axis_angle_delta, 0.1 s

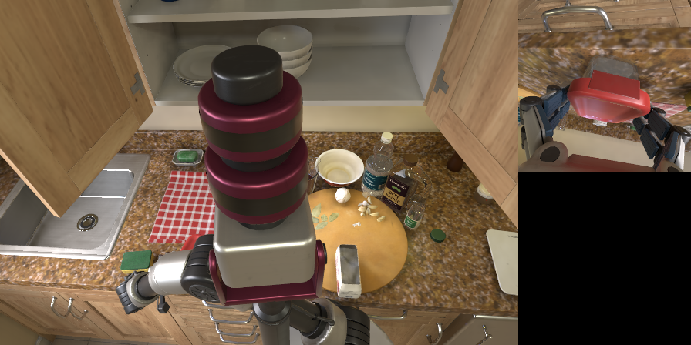R 265 440 56, 68 -22 -70, 30 95 -1, 109. Camera -223 103 1047, 66 11 -74, 9 -99 -7

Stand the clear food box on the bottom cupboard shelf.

position: 0.0 0.0 0.0; rotation: -0.13 0.94 0.32 0.1; gripper: 8.6
